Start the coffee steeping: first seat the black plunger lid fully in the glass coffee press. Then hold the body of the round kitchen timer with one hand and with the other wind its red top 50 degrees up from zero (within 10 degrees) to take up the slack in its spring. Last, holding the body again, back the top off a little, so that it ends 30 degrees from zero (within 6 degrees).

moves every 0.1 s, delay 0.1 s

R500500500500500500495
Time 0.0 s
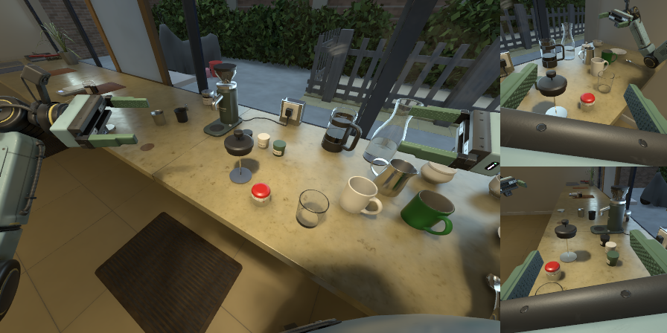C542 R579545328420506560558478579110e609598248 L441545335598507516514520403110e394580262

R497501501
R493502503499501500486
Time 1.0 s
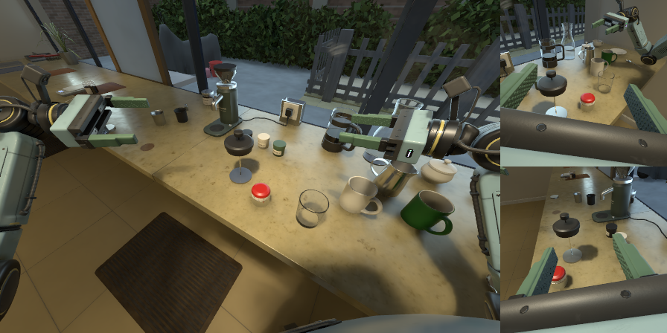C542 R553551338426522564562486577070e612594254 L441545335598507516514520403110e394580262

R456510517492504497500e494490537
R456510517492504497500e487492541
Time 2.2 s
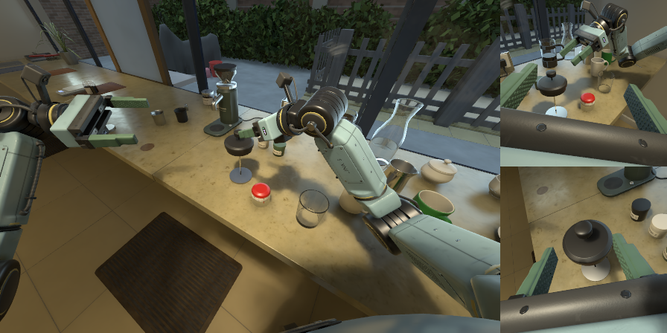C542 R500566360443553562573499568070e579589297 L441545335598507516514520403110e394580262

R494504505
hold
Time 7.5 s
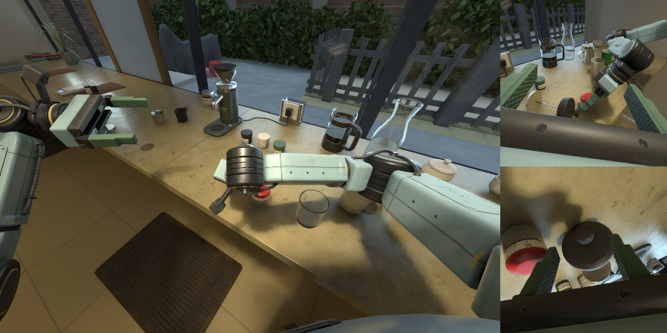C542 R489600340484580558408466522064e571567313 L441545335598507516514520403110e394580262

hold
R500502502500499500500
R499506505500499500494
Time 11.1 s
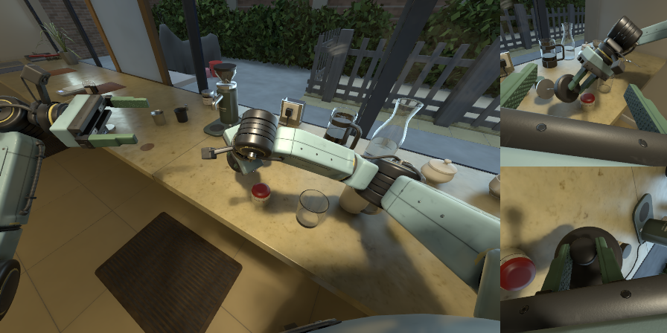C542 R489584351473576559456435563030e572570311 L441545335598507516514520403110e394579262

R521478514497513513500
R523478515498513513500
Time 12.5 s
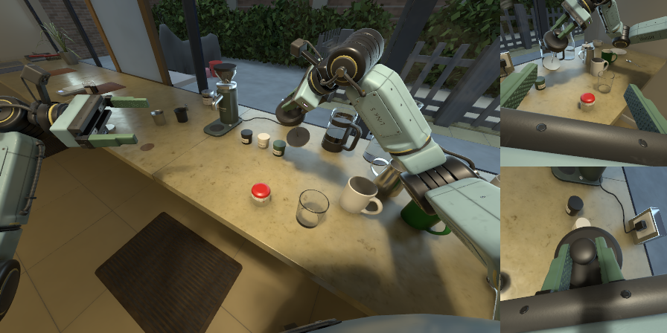C542 R530552377467564569549449571030e593566306 L441545335598507516514520403110e394580262

R532479521497513513500
R533479522498513513500
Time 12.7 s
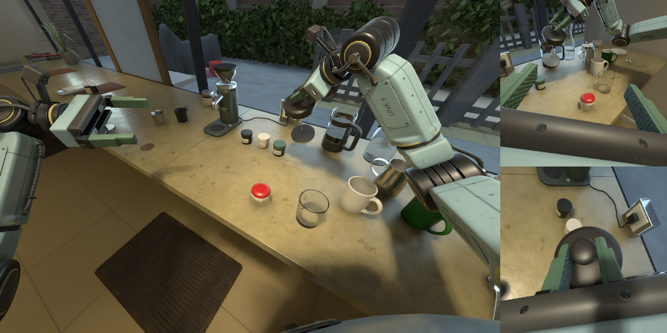C542 R537547382468563571560456567030e594564306 L441545335598507516514520403110e394580262

R534479522498513513500
R534479522497513513500
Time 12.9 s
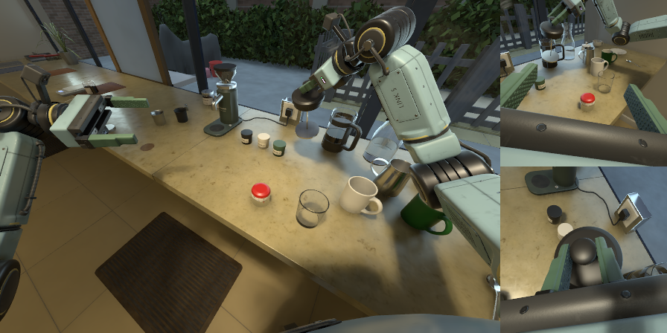C542 R544543386469561572570464561030e595562306 L441545335598507516514520403110e394580262

R534479522497513513500
R534480522497513512500e496489506
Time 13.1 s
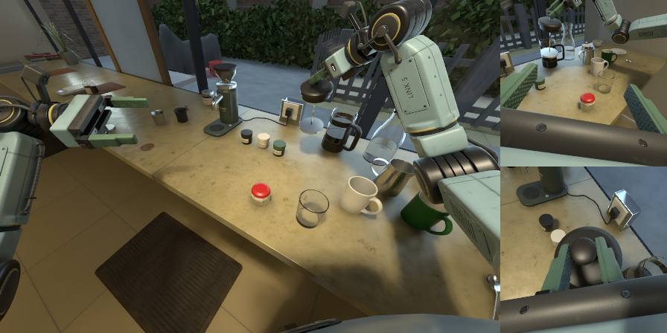C542 R551538391469560574579473555030e596560307 L441545335598507516514520403110e394580262

R534479523498514512500
R534480523498513512500
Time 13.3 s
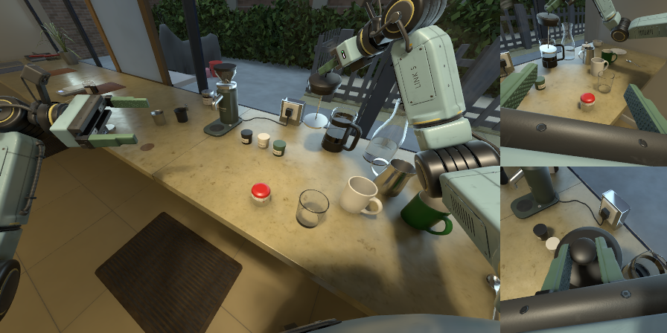C542 R559534396471559575586482547030e596558308 L441545335598507516514520403110e394580262

R536482523498512511500
R538484524498510510500
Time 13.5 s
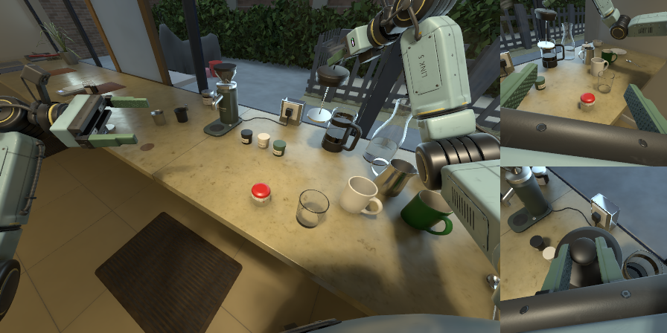C542 R566530401473558577591491539030e595554309 L441545335598507516514520403110e394580262

R539489525499507507500
R540494526499504504500
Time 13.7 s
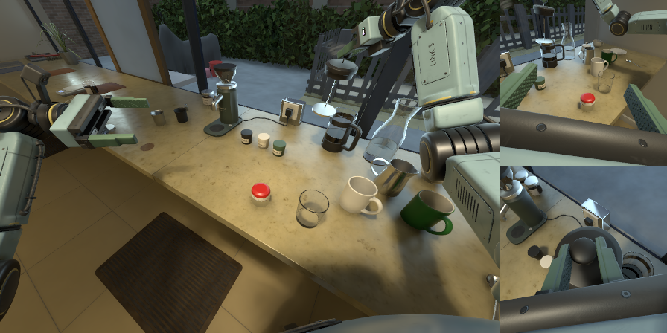C542 R575527406474557578594498533030e594550310 L441545335598507516514520403110e394580262

R540499526500502501500
R537501525
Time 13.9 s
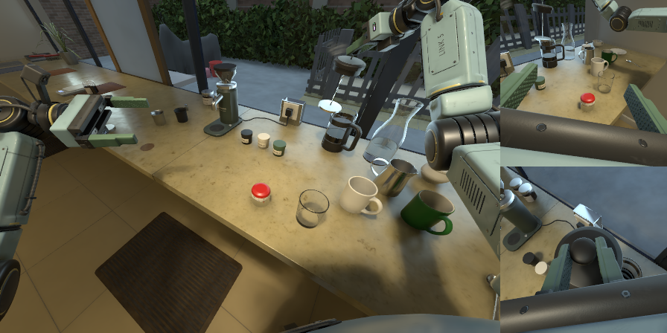C542 R583526412474557578595501531030e594544311 L441545335598507516514520403110e394580262

R531503520
R523504515
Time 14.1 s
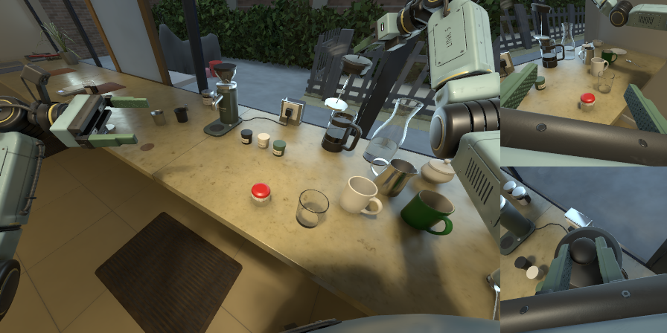C542 R591527417474557578595501531030e593538312 L441545335598507516514520403110e394580262

R513505509
R506504505
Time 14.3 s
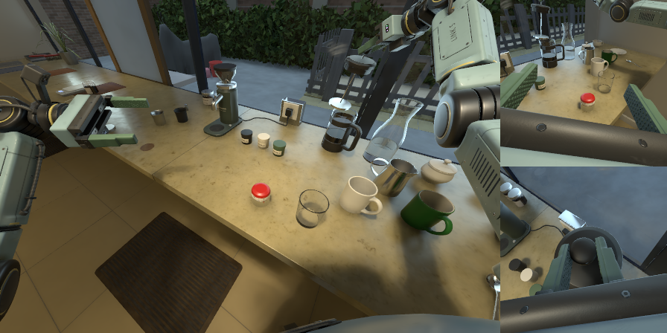C542 R596528419475557578595500531030e592533313 L441545335598507516514520403110e394580262

hold
hold
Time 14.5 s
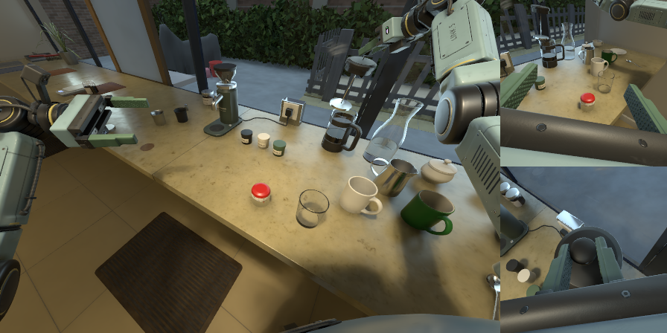C542 R596529420475557578595500531030e592532313 L441545335598507516514520403110e394580262

hold
hold
R501500499499502500500
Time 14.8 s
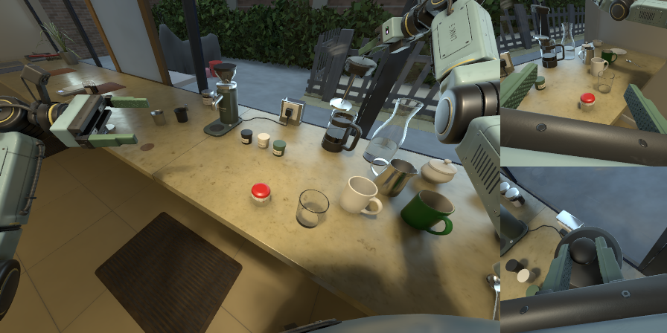C542 R596529420475557578595500531030e592531313 L441545335598507516514520403110e394580262

R501501499498504500500
R501501499496508499500
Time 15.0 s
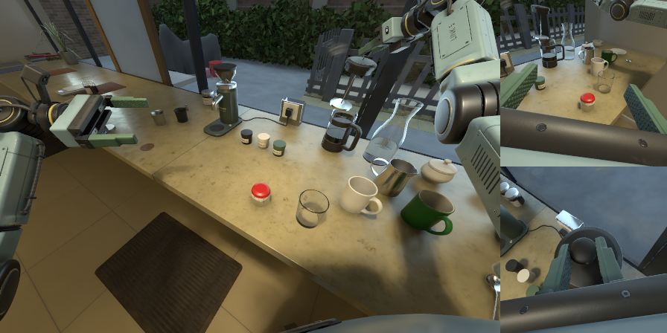C542 R597529420476558578596500530030e592532313 L441545335598507516514520403110e394580262

R501501498494511498500
R501501498493512498500
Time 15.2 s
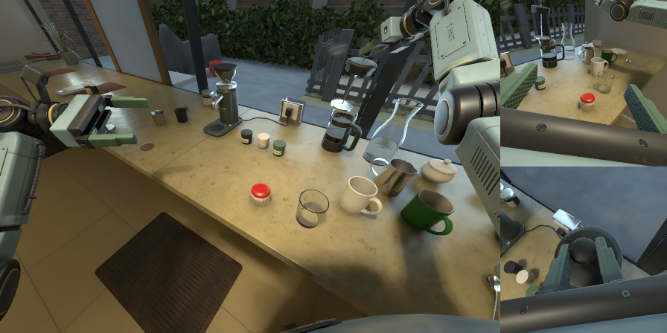C542 R597529420480560578597500524030e591532313 L441545335598507516514520403110e394580262

R501501498493511498500
R501501498495508498500
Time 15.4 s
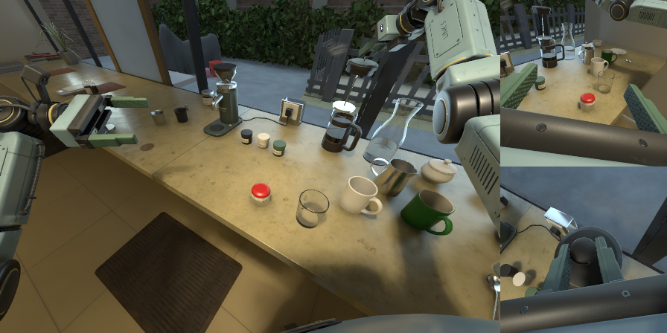C542 R597530419488564576599500516030e590531314 L441545335598507516514520403110e394580262

R501500498497505498500
R501500499499503499500
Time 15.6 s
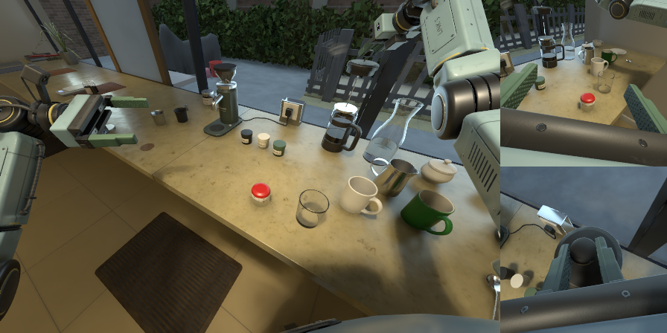C542 R597530419494568574600499509030e589529314 L441545335598507516514520403110e394580262

hold
hold
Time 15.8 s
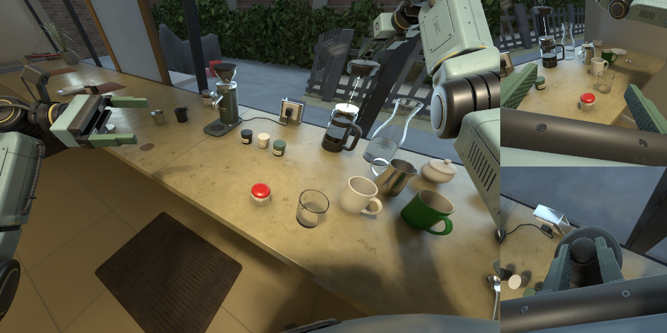C542 R598530419497568573600498507030e588529314 L441545335598507516514520403110e394580262

hold
R500502499
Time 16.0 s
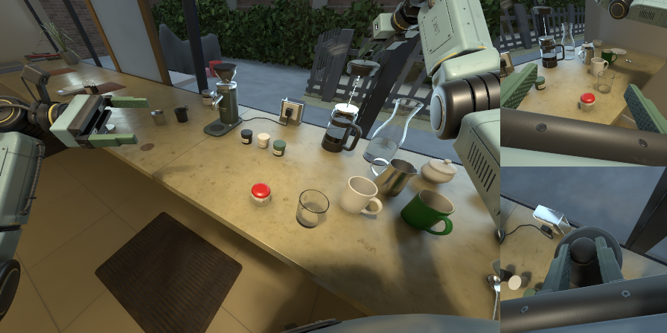C542 R598530419497568573600498506030e589529314 L441545335598507516514520403110e394580262

R500504499
R500508500
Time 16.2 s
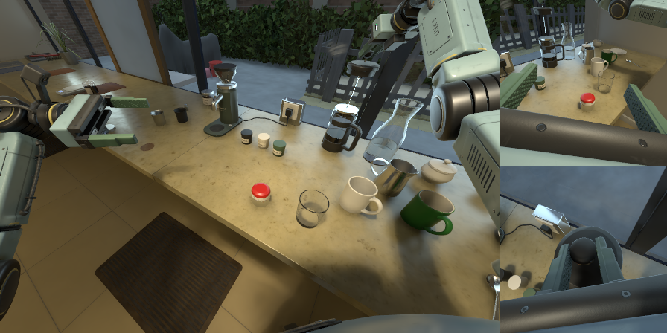C542 R598531419497568573600498507030e589530314 L441545335598507516514520403110e394580262

R500511500
R500513499
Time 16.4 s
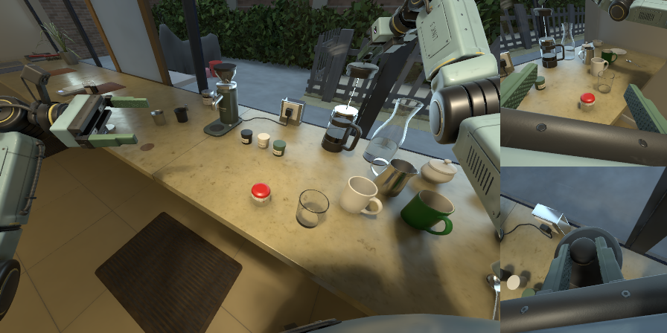C542 R598533419497568573600498507030e589531314 L441545335598507516514520403110e394580262

R500515499
R500522500
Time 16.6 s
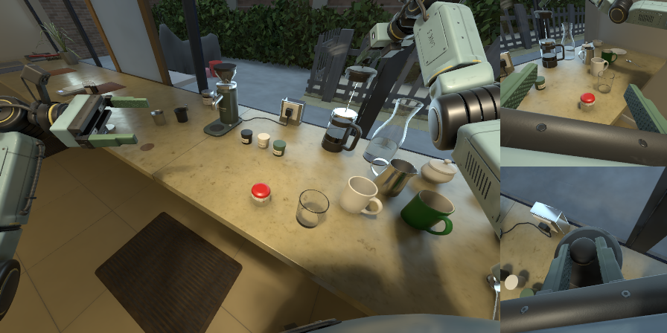C542 R598536418497568573600498506030e590534314 L441545335598507516514520403110e394580262

R500530500
R500534500
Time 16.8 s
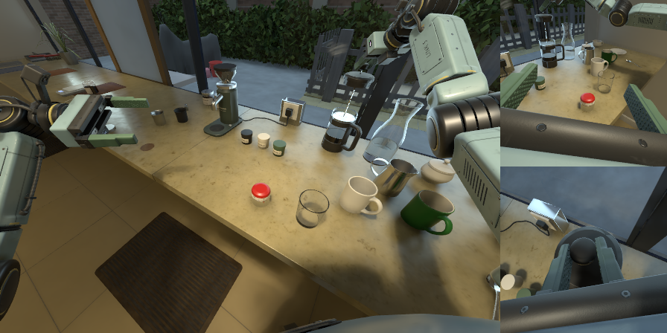C542 R598541419497568573600498506030e592538313 L441545335598507516514520403110e394580262

R500534500
R500534500
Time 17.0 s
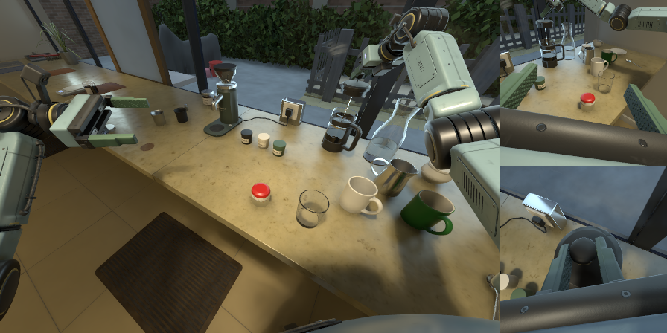C542 R598548419497568573600498507030e593543312 L441545335598507516514520403110e394580262

R499534499
R499532499
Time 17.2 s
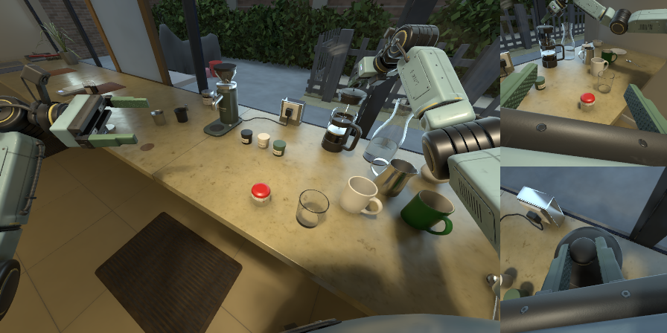C542 R598556419497568573600498506030e595548311 L441545335598507516514520403110e394580262

R500528500e500517496
R501521500499500501500
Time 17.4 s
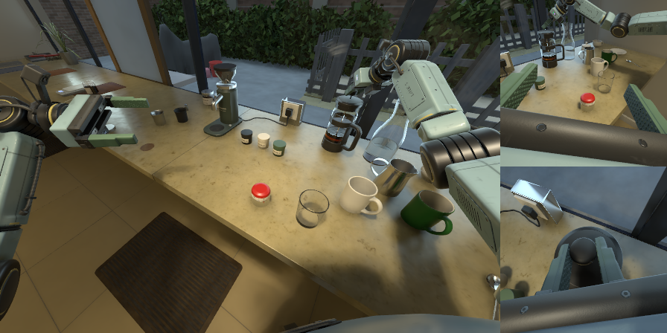C542 R598563418497568573600498506030e596552309 L441545335598507516514520403110e394580262

R499515500
R499512499
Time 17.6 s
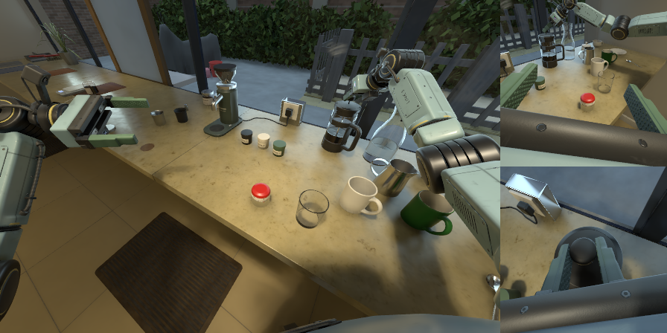C542 R598567419496568573600499506030e595555309 L441545335598507516514520403110e394580262

R499511499
R500508500
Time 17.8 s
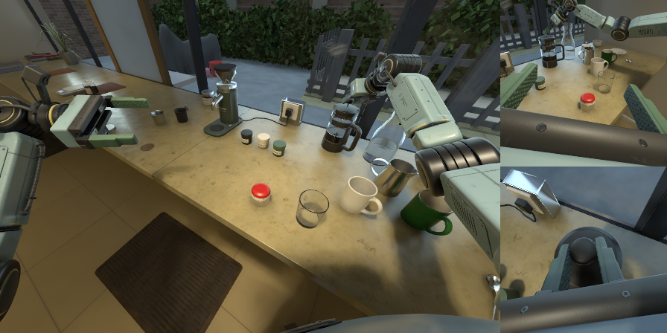C542 R597570418496569573600499507030e596557308 L441545335598507516514520403110e394580262

R500505500
R500505500
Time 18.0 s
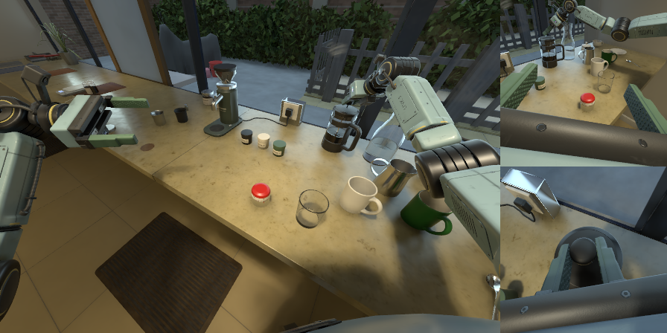C542 R597570419497568573600498507030e596557308 L441545335598507516514520403110e394580262

hold
hold
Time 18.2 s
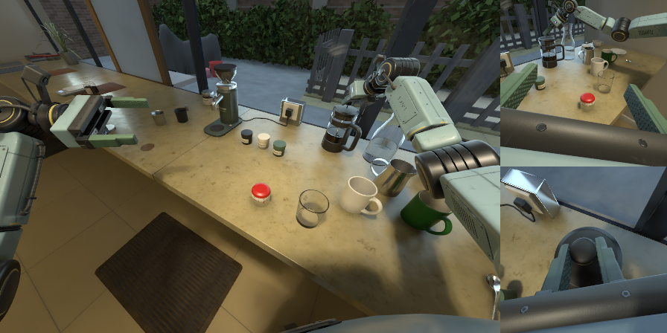C542 R598570419497568573600498507030e596558308 L441545335598507516514520403110e394580262

R500503500499500500530
R499501500
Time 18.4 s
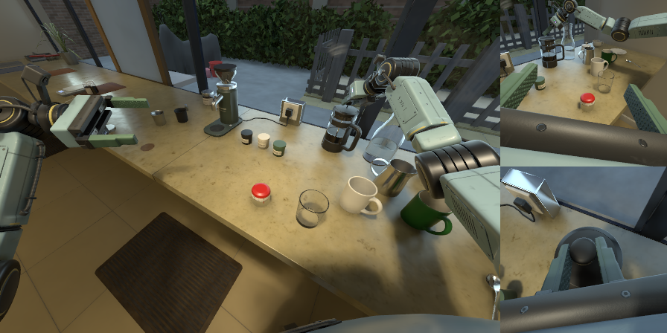C542 R597570419497568573600498507031e596558308 L441545335598507516514520403110e394580262

R499498500500500501500
hold
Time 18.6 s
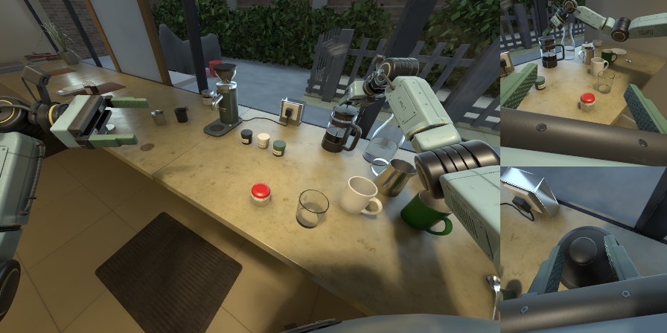C542 R597571418497568573600497507059e596558308 L441545335598507516514520403110e394580262

hold
hold
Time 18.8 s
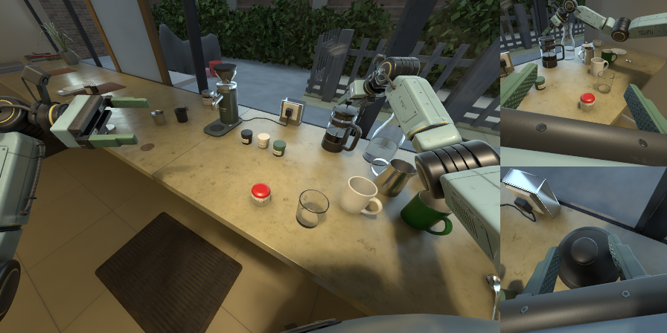C542 R597570418496568573600498507060e596558308 L441545335598507516514520403110e394580262

hold
hold
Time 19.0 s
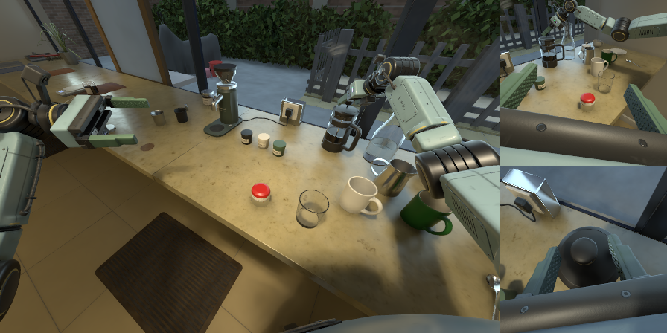C542 R597570418496568573600498507060e596558308 L441545335598507516514520403110e394580262

R500497497 L503503499500499500497
R500494493500500500507 L507508499499499501488
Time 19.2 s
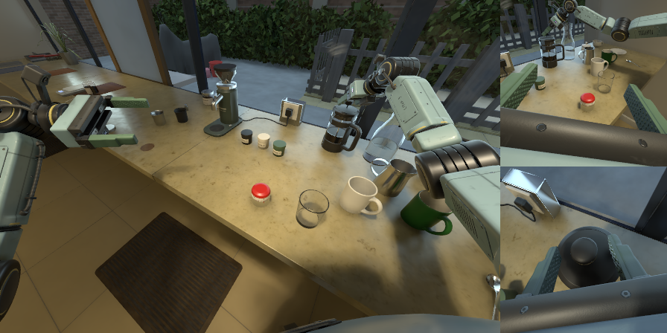C542 R597570418496568573600498507060e596558308 L441545335598507516514520403110e394580262

R501490488 L513515499498498502500
R501485483500499500506 L519521499497496502491
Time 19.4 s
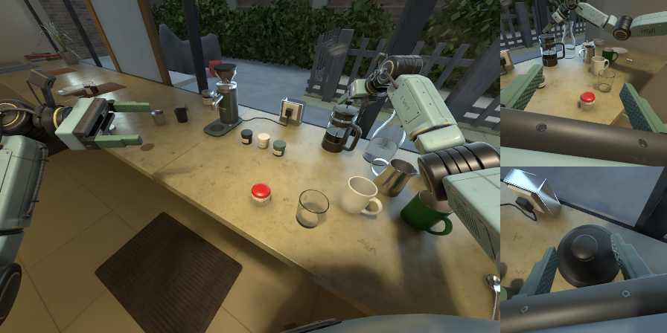C542 R597568416496568573600498507067e597558307 L443547335598508517515519403098e394581261

R498484478500498500500 L525529497496495503500
R495485475500496499500 L529534496495495504496
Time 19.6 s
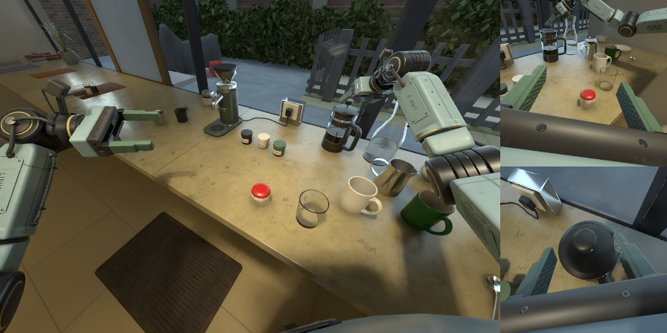C542 R597565412496568573600498507073e600559305 L448552335597510520518517403089e395584259

R488492475499492499500 L531536497495494504500
R482499476499489500500 L532536497495494504500
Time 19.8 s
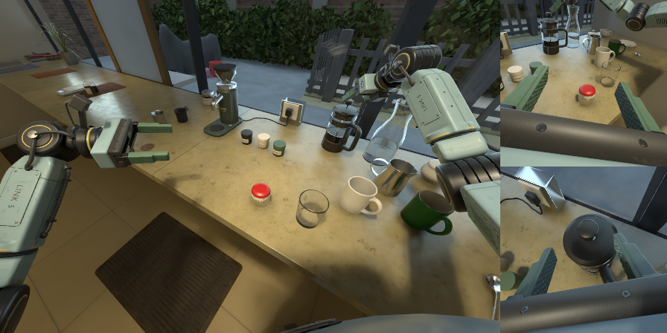C542 R596562407494568573599497511073e604560302 L455560334596514523522514403085e396587256

R475506476499485500500e509513487 L532536497495494504500
R471511477499483500503 L532536497495494504500
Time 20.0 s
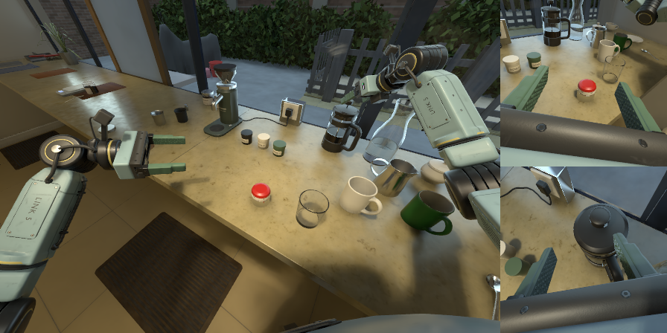C542 R591562402487568572598497520073e607561299 L461568333594518527526511404085e398591253

R469514477499482500500 L532537497495494504500
R469514477499481499500 L531537497495494505500e514515490
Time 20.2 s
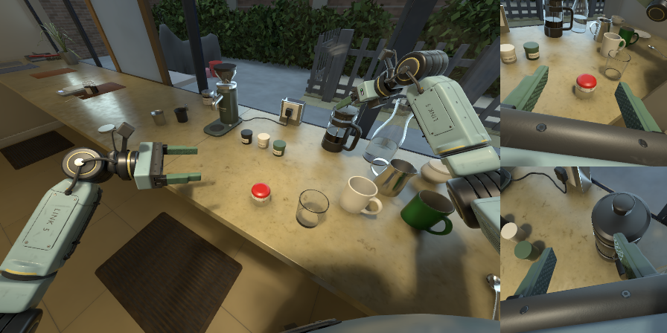C542 R584565397478569569594497533076e608564296 L468576333593522531530508405085e400595251

R470514476499481499500 L531537496495494505500
R470514476499482500500 L531536497495494504500
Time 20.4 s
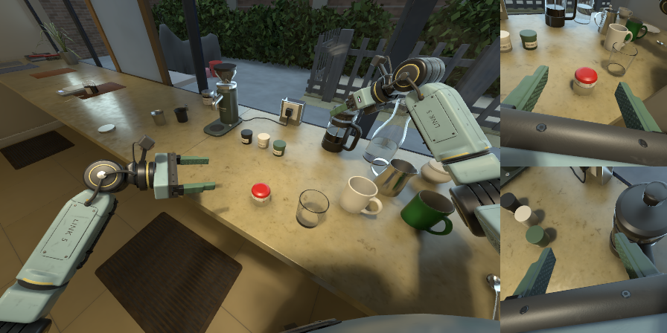C542 R578568392469569565589497546076e610567294 L475584332590526534534506406085e403598248

R469513476499482500500 L532534499496495504500
R469513476499481500500 L531532500496495504500
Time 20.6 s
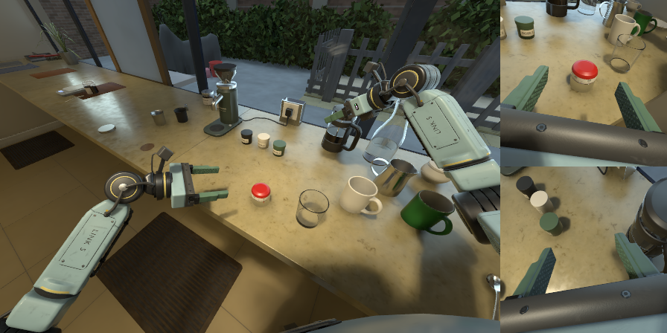C542 R571571387461570560582497557076e611569291 L482591331588530537538503407085e406601247

R470514476499481500500 L527527502496495504500
R470514476499482500500 L522520503496496503500
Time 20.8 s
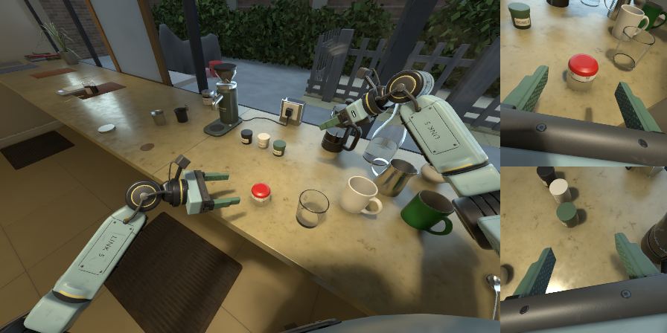C542 R565574382453570554573497568076e611570290 L489598332586534539541502409085e410603246

R470513476499482499500e495510498 L515512504498497502500
R470514475499482499500 L509507504499498501500
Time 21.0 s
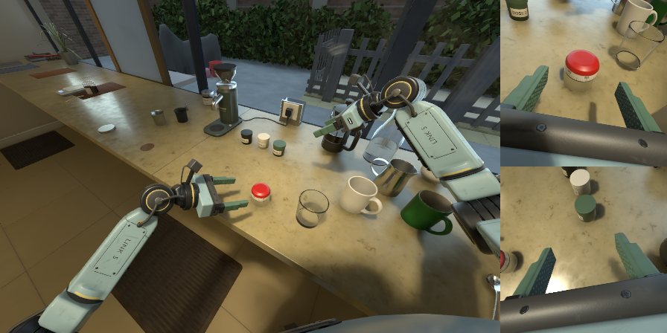C542 R558577376447571547564497577076e611572289 L493602332584536540543500410085e413604247

R471514475499482500500 L504503502499499501500
R471514475499481500500
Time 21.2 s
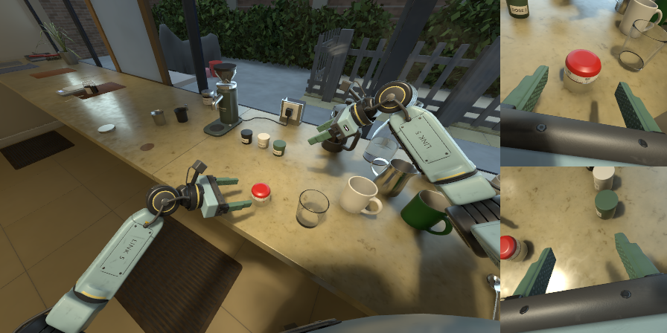C542 R552580371442572539553497585076e610574288 L495603333583537541544500410085e415604247

R471513475499481500500
R471514475499482499500
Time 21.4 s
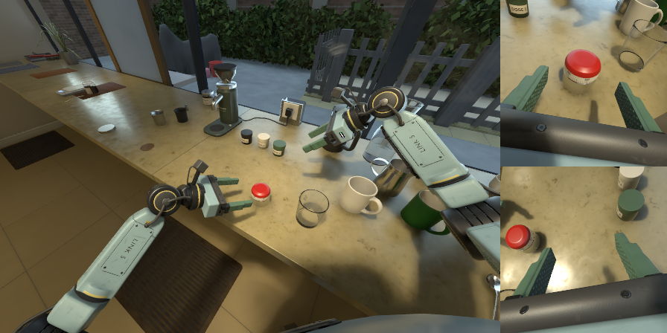C542 R545583366437572530540497592076e609576288 L495603333583538541545500410085e415604248

R471514475499482499500
R472513475499482500500
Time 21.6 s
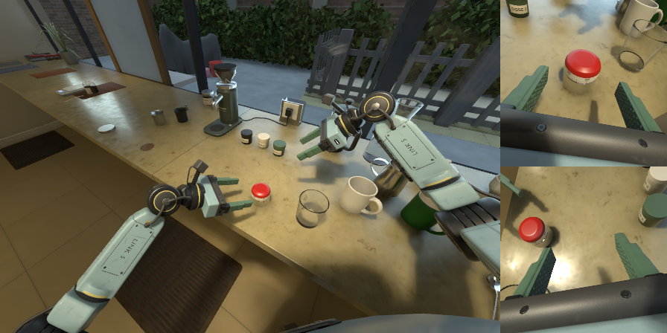C542 R539586360434572520527498596076e607577289 L495603333583538541545500410085e415604248

R472513475499482500500
R472514475499482499500e484510505
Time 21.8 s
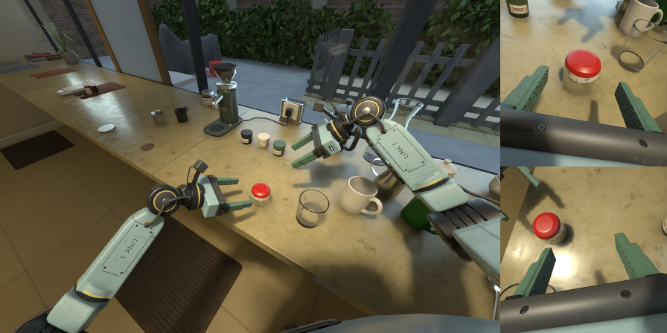C542 R533588355432572511514498599076e605579289 L495603333583538541545500410085e415604248

R472514476499482499500
R473515478499483500500 L500501500
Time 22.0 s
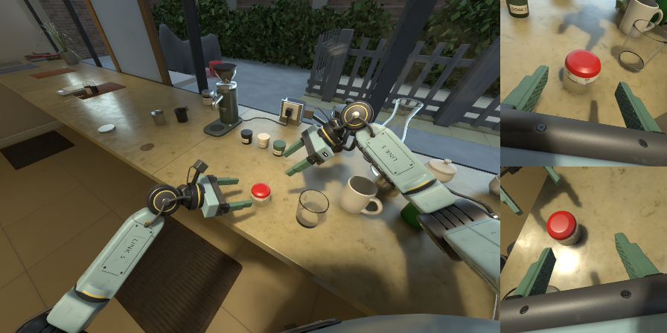C542 R527592350432573501501499600076e602581291 L495603333583538541545500410085e415604248

R477515482500485500500
R481515486500488500500
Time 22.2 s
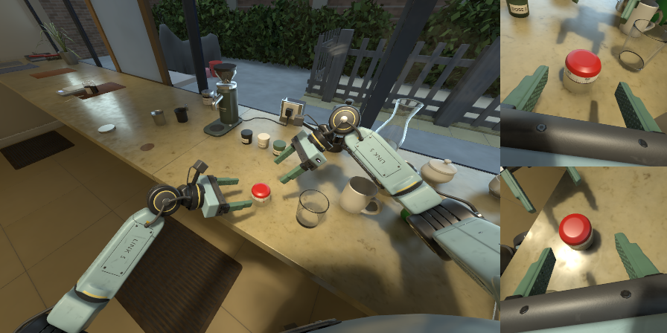C542 R521595345432573492488500599076e598583292 L495603333583538541545500410085e415604247

R486512491500492500500
R492508495499495500500
